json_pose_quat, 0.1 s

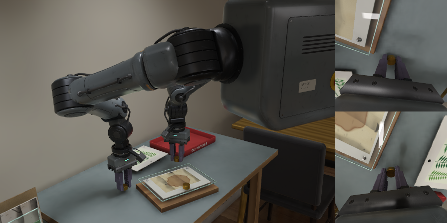R 529 7 53, 0 0 -100, 75 67 0, 24. L 467 262 34, 0 0 -100, -27 96 0, 24. Base. Camera -587 641 682, 84 -45 -32, -47 -88 -1
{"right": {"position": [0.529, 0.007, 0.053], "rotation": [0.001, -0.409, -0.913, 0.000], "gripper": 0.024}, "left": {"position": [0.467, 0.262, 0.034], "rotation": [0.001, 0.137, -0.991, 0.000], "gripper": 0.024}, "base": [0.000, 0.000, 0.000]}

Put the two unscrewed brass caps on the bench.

{"right": {"position": [0.532, 0.007, 0.028], "rotation": [-0.001, -0.443, -0.896, 0.000], "gripper": 0.000}, "left": {"position": [0.467, 0.260, 0.019], "rotation": [0.001, 0.137, -0.991, 0.001], "gripper": 0.000}}
